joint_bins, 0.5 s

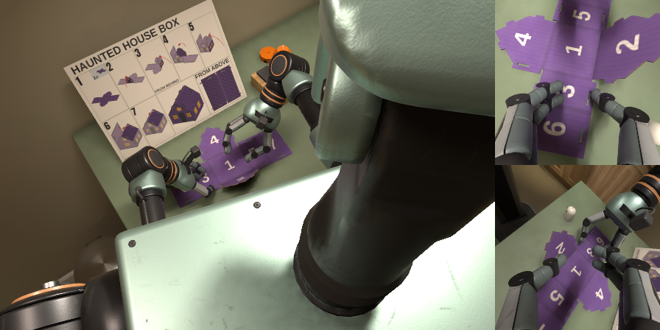R joints 29 -7 62 35 -106 -53, 498 -26 116, -29 63 -72, 53 74 42, 38, tips 0 -25 145, 12 30 146, -12 30 146. L joints 9 -6 80 24 -79 18, 500 78 25, 16 -49 -85, -94 -34 2, 40, tips 0 30 145, 12 -29 146, -12 -27 146. Torso joints 882. Base. Camera -7 77 931, 49 -12 -86, -30 -95 -4

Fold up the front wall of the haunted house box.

74 150 181 180 164 143 90 128 125 128 128 128 128 128 128 128 127 128 137 127 121 131 95 128 128 128 128 128 128 128 127 128 128 128 128 128
